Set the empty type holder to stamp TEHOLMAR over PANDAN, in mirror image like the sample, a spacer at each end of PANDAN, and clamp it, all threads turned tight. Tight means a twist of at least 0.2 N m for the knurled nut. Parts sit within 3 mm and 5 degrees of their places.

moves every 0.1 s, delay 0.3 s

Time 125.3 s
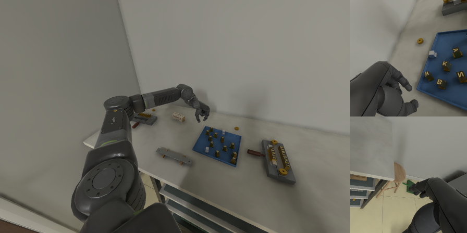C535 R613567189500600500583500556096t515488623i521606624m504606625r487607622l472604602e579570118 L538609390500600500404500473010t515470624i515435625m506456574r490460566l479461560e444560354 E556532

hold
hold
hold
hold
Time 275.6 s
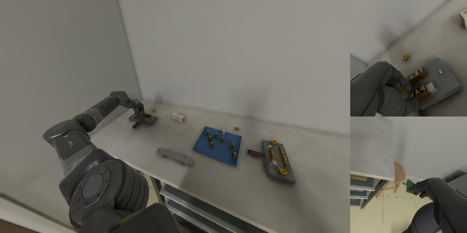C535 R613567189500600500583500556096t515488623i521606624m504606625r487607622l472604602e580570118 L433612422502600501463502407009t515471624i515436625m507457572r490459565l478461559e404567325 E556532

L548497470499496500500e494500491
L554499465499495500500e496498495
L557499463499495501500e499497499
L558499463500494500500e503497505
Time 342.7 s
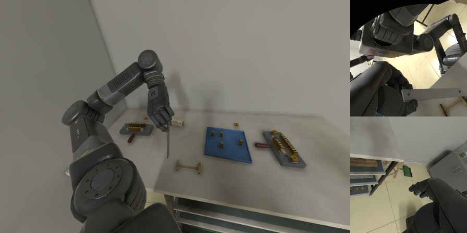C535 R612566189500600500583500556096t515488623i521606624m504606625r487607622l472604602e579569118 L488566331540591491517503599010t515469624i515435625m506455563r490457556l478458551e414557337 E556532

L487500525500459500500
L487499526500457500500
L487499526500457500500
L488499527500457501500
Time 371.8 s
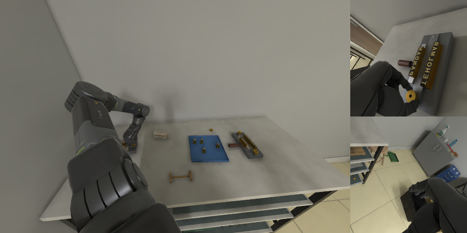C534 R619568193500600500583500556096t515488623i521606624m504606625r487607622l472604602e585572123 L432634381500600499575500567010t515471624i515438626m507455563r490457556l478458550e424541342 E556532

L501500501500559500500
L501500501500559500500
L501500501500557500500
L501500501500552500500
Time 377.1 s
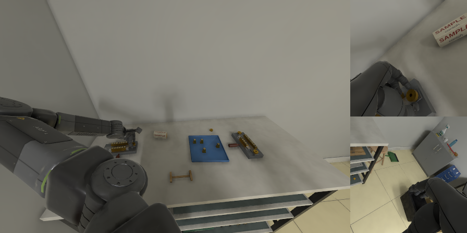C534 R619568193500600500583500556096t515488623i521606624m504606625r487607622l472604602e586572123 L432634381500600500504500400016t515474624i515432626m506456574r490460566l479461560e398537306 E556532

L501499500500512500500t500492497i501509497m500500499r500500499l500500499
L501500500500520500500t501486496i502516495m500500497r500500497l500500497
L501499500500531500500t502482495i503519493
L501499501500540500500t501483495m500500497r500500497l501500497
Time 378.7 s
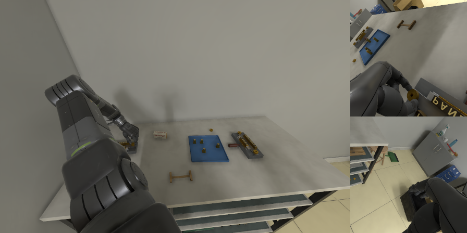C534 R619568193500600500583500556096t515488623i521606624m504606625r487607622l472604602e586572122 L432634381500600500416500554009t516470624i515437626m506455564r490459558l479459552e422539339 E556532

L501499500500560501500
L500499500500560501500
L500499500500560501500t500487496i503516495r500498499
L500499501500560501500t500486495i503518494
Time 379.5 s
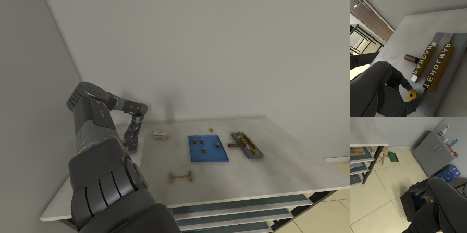C534 R619568193500600500583500556096t515488623i521606624m504606625r487607622l472604602e585572123 L432634381500600500559500581009t515470624i515437626m506455563r490457556l478458551e426541343 E556532

L501499501500544501500
L501499501500530501500
L501499501500522500500t501486496i503515495
L501499501500520500500t500488497i502514495
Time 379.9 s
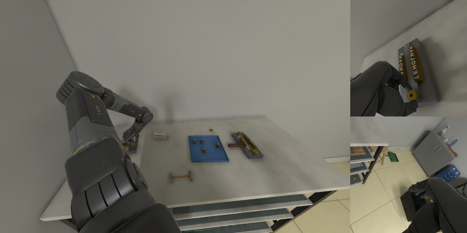C534 R619568193501600500583499556096t515488623i521606624m504606625r487607622l472604602e586572123 L432634381500600500598500519009t515470624i515437626m506455563r490457556l478458551e426532340 E556532

L501499501500519500500t500490497i502512496
L501499501500521500500t500492498i501511497
L500499501501534500500t500493499i501509498
L500499501501548500500
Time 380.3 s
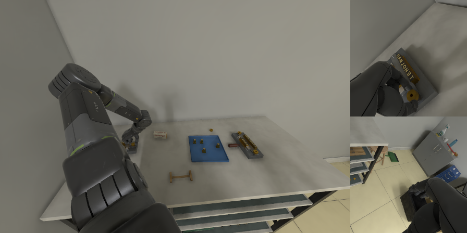C534 R619568193500600500583500556096t515488623i521606624m504606625r487607622l472604602e586572123 L432634381500600500600500491010t515471624i515437626m506455563r490457556l478458551e426528338 E556532

L501499500500551500500
L501499500499545500500t501490497
L501500500500533500500t501489497i502510497
L501500500500522500500t500491498i502509497
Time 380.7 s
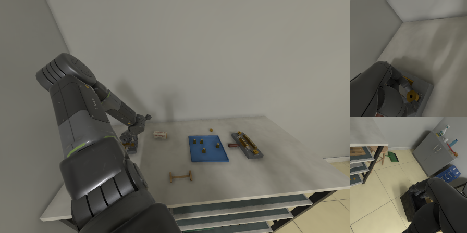C534 R619568193500600500583500556096t515488623i521606624m504606625r487607622l472604602e585572123 L432634381500600500579500439010t515471625i515438626m506455563r490457556l478458551e426520333 E556532

L501499500500511500500t498493498i501508497
hold
Lr500501501
hold
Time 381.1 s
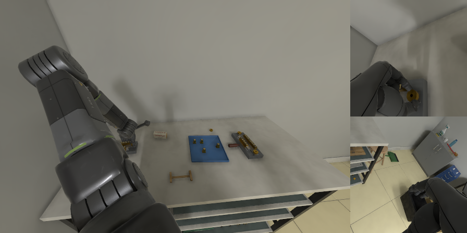C534 R619568193500600500583500556096t515488623i521606624m504606625r487607622l472604602e586572123 L432634381500600500554500416010t516471624i516437626m506455563r490457556l478458551e425517330 E556532

hold
L501498500500498500500t500496499i501504499
L501498500500495500500t501500500i500501500r500499499
L501496501501486500500t500501500i500499500
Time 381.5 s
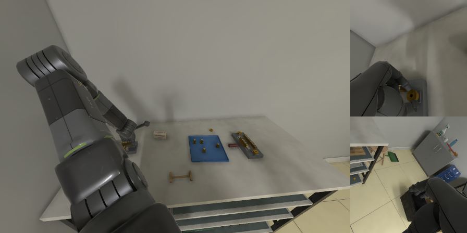C534 R619568193500600500583500556096t515488623i521606624m504606625r487607622l472604602e586572123 L432634381500600500554500416010t516471624i515437625m506455563r490458557l478458551e425517330 E556532

L501495501501475501500t500502500i500499500
L501495501500459500500t500502500i500498500e505510512
L501497501500448500500t500502500i500497500
L502499500500442500500t500503500i500496500m500500501r500500501
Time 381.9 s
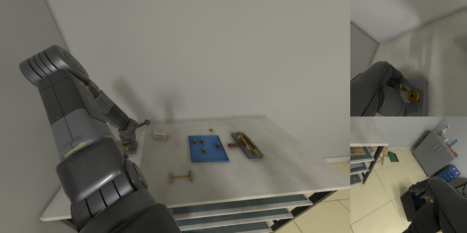C534 R619568193501600500583499556096t515488623i521606624m504606625r487607622l472604602e586572123 L432633381500600501568500426013t516473624i515436626m506455563r490457556l478458551e426517331 E556532

L501500499499440500500t500502500m500499503r500501502l501502503
L501500499499439500500m500502507r500502506l500502505
L501500500500439500500t499500500m500502508r500501503l500501504
L502500500500440500500r500502506l500501502
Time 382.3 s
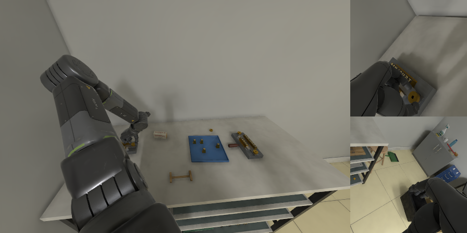C534 R619568193500600500583500556096t515488623i521606624m504606625r487607622l472604602e586572123 L432633381500600501600500492018t516476624i515432626m506455564r490457557l479459552e427526338 E556532

L502500500500439499500m500500504r500501505l500500502
L502500499500440499500
L501499500500440500500m500500502
L501499500500440500500l500500502
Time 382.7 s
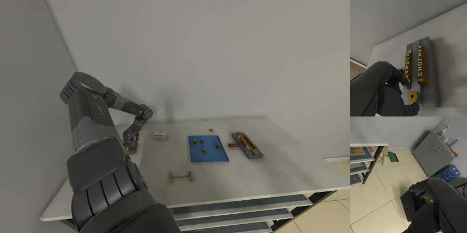C534 R619568193500600500583500556096t515488623i521606624m504606625r487607622l472604602e586573123 L432633381500600501565499576017t515476624i515431626m507457572r491460564l478461556e427538342 E556532

L501499500500440500500
L501499500500441500500
L501499500500441499500l501500501
L502499501501440499500
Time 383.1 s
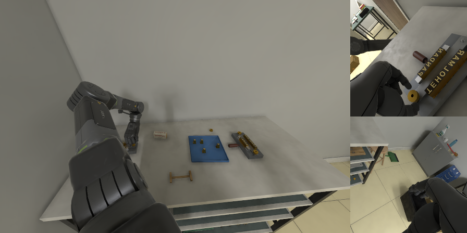C534 R619568193500600500583500556096t515488623i521606624m504606625r487607622l472604602e586573123 L432633381499600500488500599017t515476624i515431626m507457574r490459565l478461558e426543344 E556532

L502498501501439500500
L502498500500440500500
L501498500500440500500e488475480
L501499499501440499500
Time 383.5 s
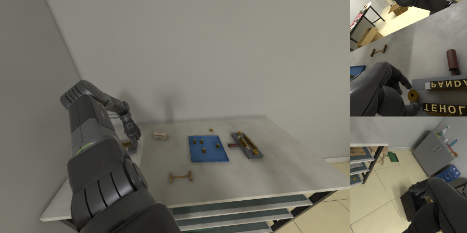C534 R619568193501600500583500556096t515488623i521606624m504606625r487607622l472604602e586572123 L432633381500600500426499567017t515476624i515431626m507457574r490459566l479461559e424539341 E556532

L501499499501439499500t501501500
L501499499501440500500
L501499500500440500500
L502499500500441500500
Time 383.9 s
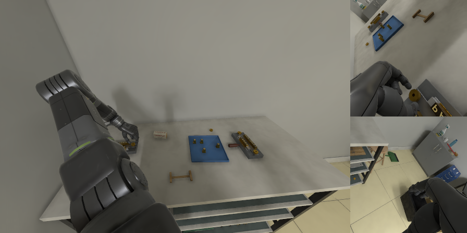C534 R619568193500600500583500556096t515488623i521606624m504606625r487607622l472604602e586572123 L432633381500600500400500491017t515475624i515431626m507457574r490459566l479461559e419529332 E556532

L501498500501443500500
L501499499501448500500
L501500498500454500500e459525455
L501501498499462500500
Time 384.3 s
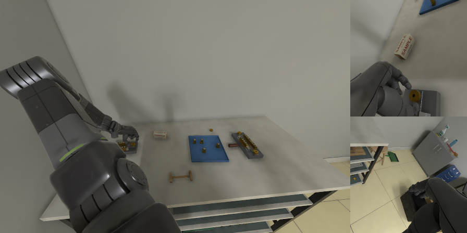C534 R619568193500600500583500556096t515488623i521606624m504606625r487607622l472604602e586572123 L432633382500600500437500422017t515476624i515431626m507457574r490459566l479461559e413521321 E556532

L500500501500468501500
L500502502500476501500
L501504502500483501500
L501503501500491501500
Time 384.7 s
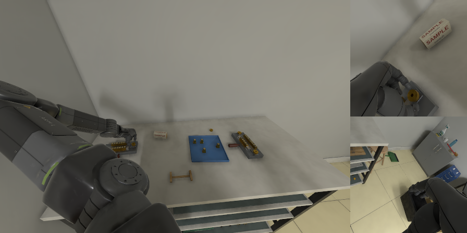C534 R619568193500600500583499556096t515488623i521606624m504606625r487607622l472604602e586572123 L432633381501600500488500401017t515476624i515431626m507457574r490459566l479461559e400532307 E556532

hold
hold
hold
hold
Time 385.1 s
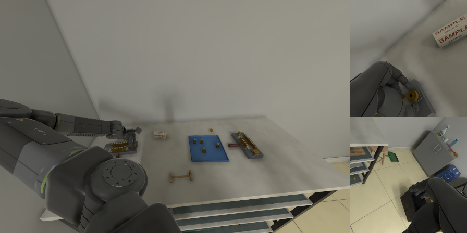C534 R619568193500600500583500556096t515488623i521606624m504606625r487607622l472604602e586572123 L432634381500600500504500400017t515476624i515431626m507457574r490459566l479461559e397538306 E556532

Lt500495500i500506500
L500500501500500501500
L500500501500501501500i500506500
L501500500500504500500t500501500i500502499
L501499500500511500500t501494499i501507498
L501499500499520500500t501487497i502513496m500500497r500500497l500500498
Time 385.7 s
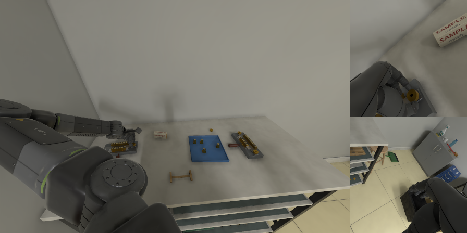C534 R619568193500600500583500556096t515488623i521606624m504606625r487607622l472604602e586572123 L432634381500600500503500400012t515472624i515435626m507457574r490459566l479461559e397538306 E556532

L501499500499531500500t501488497
L501499501500540500500t500495499i501508498m500500497l501500497
L501499502501548500500m500500497r499500497e540469542
L502499501500553500500t498493498i501510497m500500497l501500498
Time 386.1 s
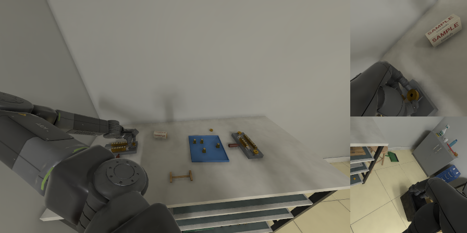C534 R619568193501600500583499556096t515488623i521606624m504606625r487607622l472604602e586572123 L432634381500600500478499402009t516470624i515437625m507457572r491459563l479461558e402530309 E556532

L502499500499557500500t498489497i501510497m500500497r500500497l500500498
L501499499499559500500t499487496i502511496m500500497r500499497l500500498
L501499499499560500500t499486496i502513496m500500497l500500498
L501499500499559500500t499485495i503515495m500500497r500499497l500499498
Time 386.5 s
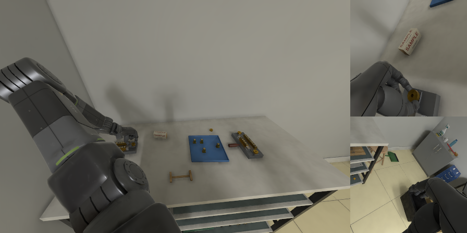C534 R619568193500600500583500556096t515488623i521606624m504606625r487607622l472604602e585572123 L432634382499600501421500439010t516471624i515438625m507456568r490460561l479461555e416523325 E556532

L501499500499560500500i503517494m500500497l500499498
L501499500499560500500m500499498r500499498
L501499499499560500500l500499499
L500499500499559500500
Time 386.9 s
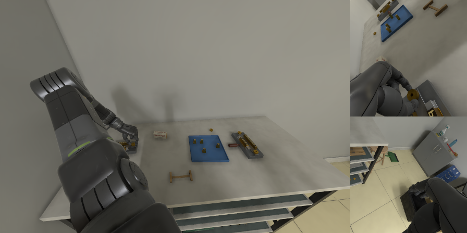C534 R619568193501600500583499556096t515488623i521606624m504606625r487607622l472604602e586572122 L432634381500600501401499515008t516470624i516437625m507456565r490459557l479460552e421533336 E556532

L500499500499560500500
L500499500500560501500
L501499500500560501500
L501499500500560501500e501507503
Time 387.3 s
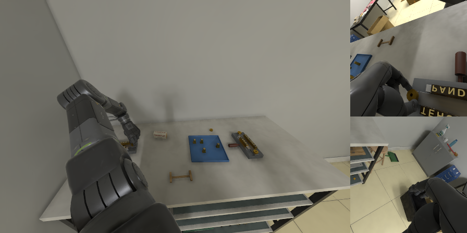C534 R619568193500600500583500556096t515488623i521606624m504606625r487607622l472604602e585572122 L432634381500600500444500583009t515469624i515437625m507456563r490458556l478459551e424543342 E556532

L500499501500560500500
L500499501500560500500
L500499501500559501500
L500499501500559501500
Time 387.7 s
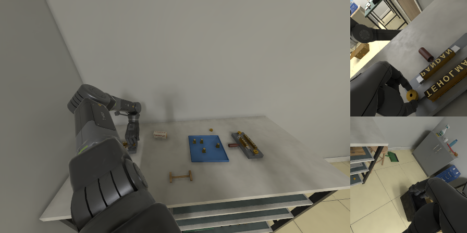C534 R619568193500600500583500556096t515488623i521606624m504606625r487607622l472604602e585572122 L432634381500600500522500598009t514470624i515437625m507456563r490458556l478459551e425545344 E556532

L500499501500560500500
L500499501500560500500
L500499501500560500500
L500499501500560500500
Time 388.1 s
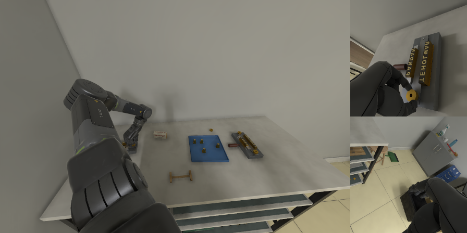C534 R619568193500600500583500556096t515488623i521606624m504606625r487607622l472604602e585572123 L432634381500600500586500551009t514470624i515437625m507456563r490458556l478459551e425538342 E556532

L500498501500560500500
L501498501500559500500
L501499501500552500500t502485496i502515495m500499499r499499499l500499499
L501499501500545500500
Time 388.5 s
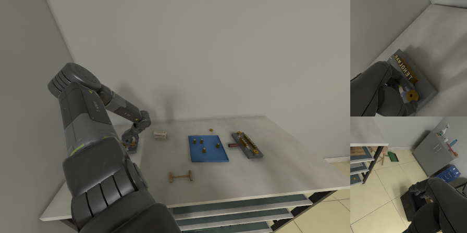C534 R619568193500600500583500556096t515488623i521606624m504606625r487607622l472604602e585572123 L432634381500600500596500472009t514471624i516438625m507456563r490458556l478459551e426525337 E556532

L502499500500533500500
L502499500500521500500t501490497i502510497
L502499501500511500500t499495499i501507498
Lt499494499i501508498
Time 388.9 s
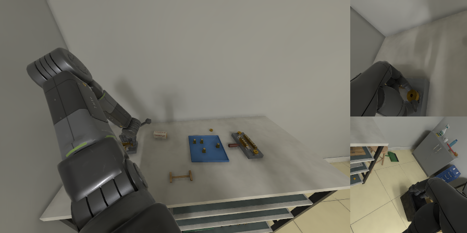C534 R619568193500600500583500556096t515488623i521606624m504606625r487607622l472604602e586572123 L432634381499600499561500421010t516470624i515438625m507455562r490457556l478458551e426518331 E556532

Lt499495499i501507498m500500501r500500501l501501501
L501499500
hold
L501499500501499500500t500497499i501504499
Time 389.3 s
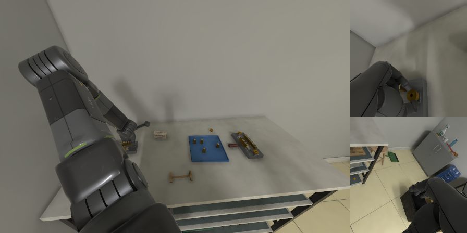C534 R619568193500600500583500556096t515488623i521606624m504606625r487607622l472604602e586572123 L432634381499600499553500415011t515471624i515437625m507455563r490457556l478458551e425517330 E556532

L501498500501497500500t500501500i500501500m500500499r500500499l500499499
L501497500500490500500i500499500
L501496501500480500500t500502500i500498500
L501495502500467500500t500502500i500498500
L501496501500453500500t500503500i500497500
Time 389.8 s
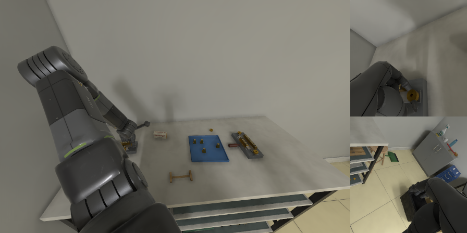C534 R619568193500600500583500556096t515488623i521606624m504606625r487607622l472604602e586572123 L432634381500600500556500417012t515472624i515436625m507455563r490457556l478458551e425517330 E556532

L501498500500443500500e500523516
L502500499500440500500t500501500i500498500m500501505r500501502l500500502
L502500499500439500500m500501506r500502506l501502505
L501500500500439500500i500499500m499500506r500502506l501503506
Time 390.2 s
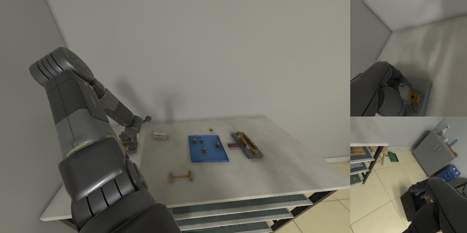C534 R619568193500600500583500556096t515488623i521606624m504606625r487607622l472604602e585572123 L432633382500600501589500454016t515475624i515433625m507455562r490457556l478458551e427522335 E556532

L501500500499440500500m499500506r500501503l500501503
L502499500499440500500m500500502r500501503l500500502
L502499500500440500500m500500502r500501503l500500502
L501499500500441500500m500500502r500500502
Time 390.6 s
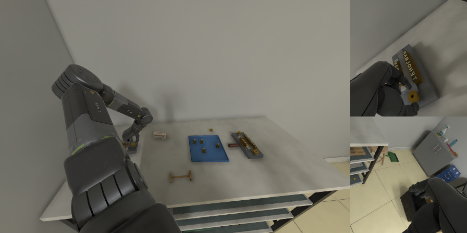C534 R619568193501600500583499556096t515488623i521606624m504606625r487607622l472604602e586572123 L432633381500600501594500534017t515475624i515431625m506456568r490460561l478460556e427534341 E556532

L501500500500440500500r500500502
L501500500500440500500m500500502l501500501
L501499500501440500500m500500502r500500502
L501499500501441500500
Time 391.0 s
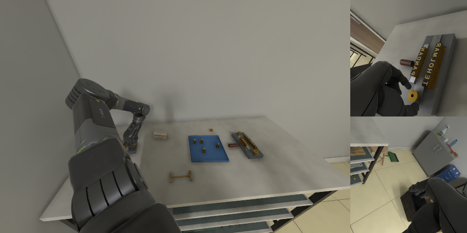C534 R619568193500600500583500556096t515488623i521606624m504606625r487607622l472604602e586572122 L432633381500600500539500592017t515475624i515431625m506456572r490460564l478460558e426543344 E556532

L501498500501440500500l500501501
L502498500500440500500
L502498500500440500500
L502499500501440499500
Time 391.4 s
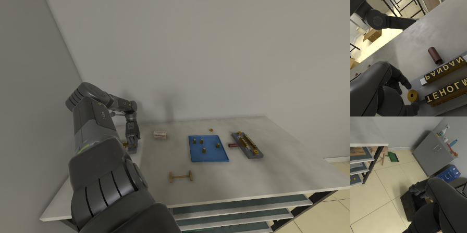C534 R619568193500600500583500556096t515488623i521606624m504606625r487607622l472604602e586572122 L432633381499600500459500591017t515475624i515431625m506456574r490460566l479460559e425542342 E556532

L502499500501440500500
L501499500501440500500e487472475
L501499500501440500500t501502501
L501498499501440499500
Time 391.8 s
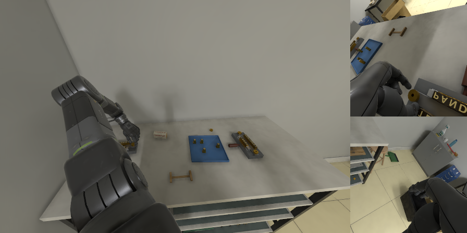C534 R619568193500600500583500556096t515488623i521606624m504606625r487607622l472604602e586572122 L432633381500600500405500532016t514474624i515431625m506456574r490460566l478461560e422533337 E556532

L501498499501440500500
L502499500501441500500
L501499500501445501500
L500499499500450500500
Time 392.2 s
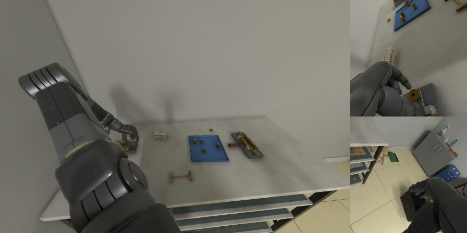C534 R619568193501600500583500556096t515488623i521606624m504606625r487607622l472604602e586572123 L432633382500600500418500443018t515476625i515431625m506456574r490460566l478461560e417523326 E556532

L500500499499458500500e461530459
L501501500500465500500e468536469
L501501502501472502500
L501503502501479502500
